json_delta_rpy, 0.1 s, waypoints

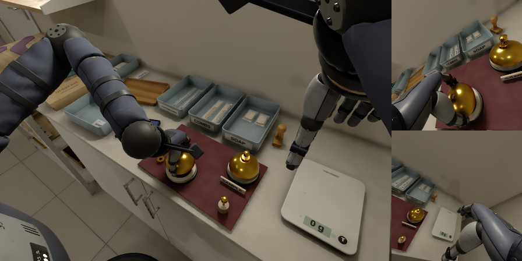R 501 -245 1205, 0 0 -100, 100 0 0, 96, tips 15 -12 123, 21 106 124, 4 106 125, -13 107 122, -28 104 102. L 459 28 932, 0 0 -100, -88 -47 0, 78, tips 15 -2 125, 24 -95 125, 6 -96 126, -10 -42 56, -22 -42 51. Camera 265 -272 1409, 46 52 -72, 71 -70 -5

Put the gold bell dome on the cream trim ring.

{"right": {"position": {"x": -0.4, "y": 0.4, "z": 0.2}, "rotation": {"roll": 0.0, "pitch": 0.0, "yaw": -0.3}}, "left": {"position": {"x": 0.0, "y": -0.1, "z": -4.0}, "grip": 0.67, "thumb": {"thumb_x": 0.5, "thumb_y": -19.4, "thumb_z": 0.0}, "index": {"index_x": -1.1, "index_y": 12.6, "index_z": 0.8}, "middle": {"middle_x": 0.1, "middle_y": 6.5, "middle_z": 0.2}, "ring": {"ring_x": 0.2, "ring_y": 0.1, "ring_z": 0.1}, "little": {"little_x": 0.7, "little_y": 0.9, "little_z": 0.6}}}
